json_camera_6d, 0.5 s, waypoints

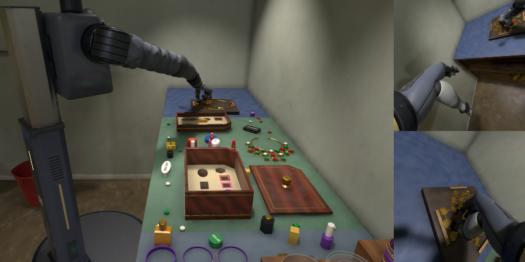R 33 -158 1598, 2 90 43, 72 -31 62, 0, tips 17 40 106, 19 51 107, 6 44 74, -10 40 66, -21 39 60. L -459 -420 1538, -2 92 39, -73 25 -63, 96, tips 15 12 123, 21 -106 124, 4 -106 125, -13 -107 122, -28 -104 102. Base. Camera 1290, 2 -92 -39
{"right": {"position": [0.033, -0.158, 1.598], "rotation": [-0.695, -0.297, 0.655, 0.719, -0.311, 0.622], "gripper": 0.000, "thumb": [0.017, 0.040, 0.106], "index": [0.019, 0.051, 0.107], "middle": [0.006, 0.044, 0.074], "ring": [-0.010, 0.040, 0.066], "little": [-0.021, 0.039, 0.060]}, "left": {"position": [-0.459, -0.420, 1.538], "rotation": [0.683, 0.300, -0.666, -0.730, 0.254, -0.634], "gripper": 0.096, "thumb": [0.015, 0.012, 0.123], "index": [0.021, -0.106, 0.124], "middle": [0.004, -0.106, 0.125], "ring": [-0.013, -0.107, 0.122], "little": [-0.028, -0.104, 0.102]}, "base": [0.000, 0.000, 0.000]}

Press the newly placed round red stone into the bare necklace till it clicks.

{"right": {"position": [0.032, -0.146, 1.602], "rotation": [-0.690, -0.296, 0.660, 0.723, -0.303, 0.620], "gripper": 0.000, "thumb": [0.019, 0.050, 0.100], "index": [0.021, 0.040, 0.101], "middle": [0.007, 0.044, 0.068], "ring": [-0.010, 0.040, 0.061], "little": [-0.020, 0.040, 0.054]}, "left": {"position": [-0.458, -0.419, 1.539], "rotation": [0.683, 0.300, -0.666, -0.730, 0.253, -0.635], "gripper": 0.096, "thumb": [0.015, 0.012, 0.123], "index": [0.021, -0.106, 0.124], "middle": [0.004, -0.106, 0.125], "ring": [-0.013, -0.107, 0.122], "little": [-0.028, -0.104, 0.102]}, "base": [0.000, 0.000, 0.000]}
